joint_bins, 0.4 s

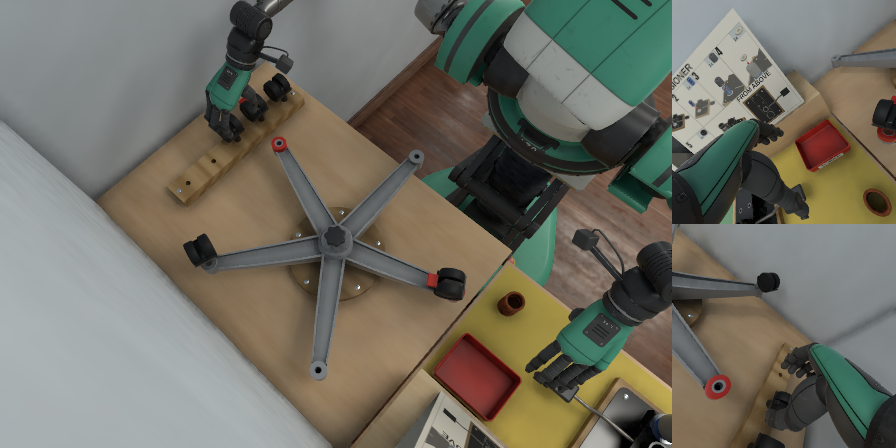R joints 64 102 -41 102 98 -58 2, 507 -502 152, -3 0 -100, 100 3 -3, 64, tips 15 7 124, 21 87 126, 4 86 125, -13 87 122, -27 88 110. L joints 95 78 -48 132 78 -90 50, 474 252 220, 0 0 -100, -100 0 0, 96, tips 15 12 123, 21 -106 124, 4 -106 125, -13 -107 122, -28 -104 102. Torso joints 118. Base. Camera 797 84 1038, -26 -27 -92, -69 73 -2

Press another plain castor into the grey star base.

124 122 117 98 139 137 100 172 128 128 128 128 128 128 128 128 128 128 128 128 128 128 128 128 128 128 128 128 128 128 255 128 128 128 128 128 128 128 128 128 128 128 128 128 128 128 128 128 128 128
